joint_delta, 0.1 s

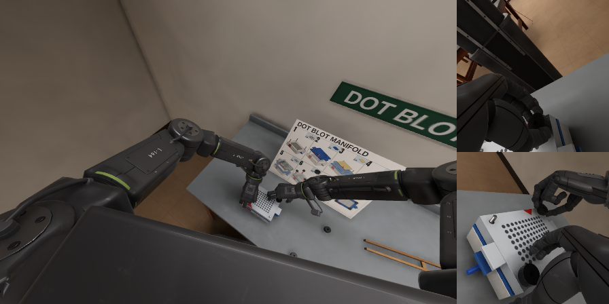R joints 82 41 -144 98 -3 11 53, 362 -158 72, 1 4 -100, -3 100 4, 66, tips 13 0 105, 20 78 105, 5 78 105, -9 33 56, -18 33 50. L joints 66 2 -116 70 -70 75 56, 330 -10 77, 0 0 -100, 99 -12 0, 15, tips 16 -24 103, 20 -52 105, 4 -53 104, -8 -34 48, -18 -34 43. Torso joints 872. Base. Camera 119 14 750, 54 12 -83, 22 -98 0

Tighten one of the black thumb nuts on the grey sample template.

R497473484485505486514504t500501500i500500500m499507504r500500500l500500500 L502501501502501501502485t496474490i498515495m500513495r500500500l500499500 T499 B500500500
